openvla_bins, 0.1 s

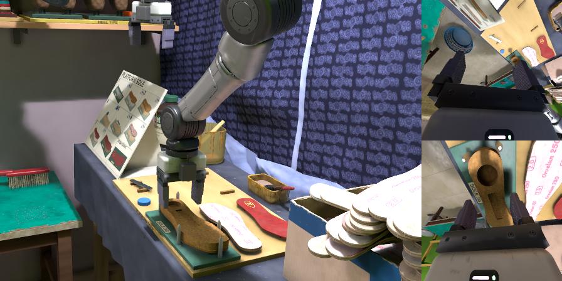R -67 126 1040, -5 96 27, 91 -7 40, 66. L -160 -264 1279, -5 96 27, 88 17 -45, 94. Camera 493, 5 -96 -27

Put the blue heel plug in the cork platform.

118 123 141 128 128 128 134 128 128 128 128 128 128 255
